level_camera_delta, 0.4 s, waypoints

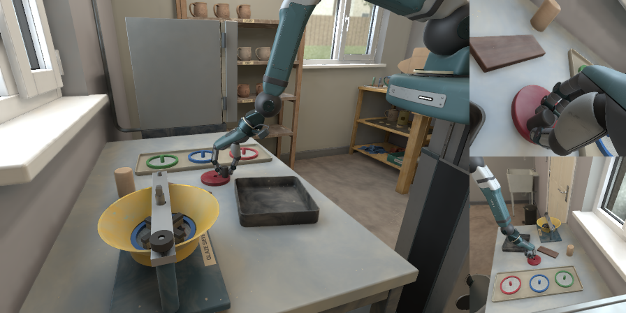R -29 326 717, -4 100 0, -99 -4 10, 11, tips 15 34 124, 24 63 125, 6 56 123. Camera 1198, 0 36 93, 100 1 0

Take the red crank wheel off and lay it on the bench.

R500494500500500499526t500487500i500513500m500517501
